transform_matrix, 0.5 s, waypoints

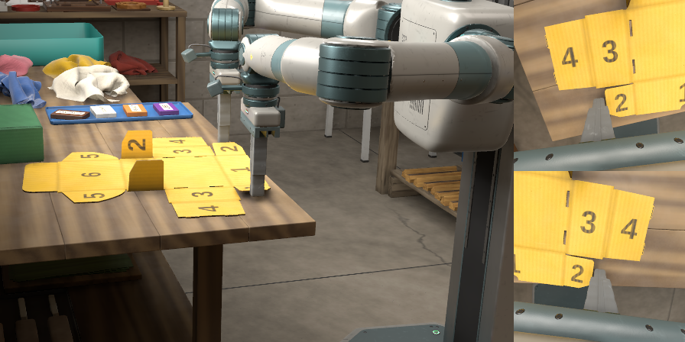R 491 -204 22, -1 -1 -100, 1 -100 1, 0. L 487 156 21, 0 1 -100, 1 -100 -1, 0. Base. Camera 816 1655 549, -20 -93 -30, -98 20 3
right matrix: 1.000 0.010 -0.006 0.491 0.010 -1.000 -0.007 -0.204 -0.006 0.007 -1.000 0.022; gripper: 0.000
left matrix: 1.000 0.011 0.002 0.487 0.011 -1.000 0.005 0.156 0.002 -0.005 -1.000 0.021; gripper: 0.000
base: 0.000 0.000 0.000

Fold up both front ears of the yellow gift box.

right matrix: 1.000 0.010 -0.007 0.491 0.010 -0.999 0.052 -0.175 -0.007 -0.052 -0.999 0.047
left matrix: 1.000 0.011 0.002 0.488 0.011 -0.998 -0.054 0.127 0.001 0.054 -0.999 0.047
